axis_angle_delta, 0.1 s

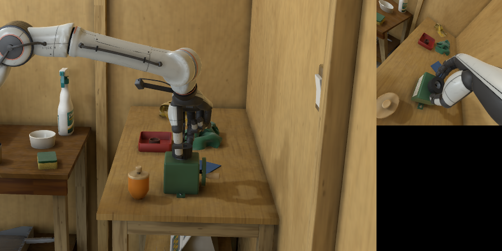R 714 25 129, 1 -1 -100, 37 93 0, 64, tips 22 24 177, 34 109 178, 9 109 178, -14 57 93, -30 55 84. Camera 398 -1623 726, 19 93 -30, 98 -19 3

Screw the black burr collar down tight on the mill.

position: 0.0 -0.1 -0.1; rotation: 0.01 0.06 1.00 18.0; gripper: 5.5; thumb: 0.0 0.5 0.0; index: 0.0 -0.5 0.0; middle: 0.0 -0.6 0.0; ring: 0.0 0.0 -0.1; little: 0.0 0.0 0.0
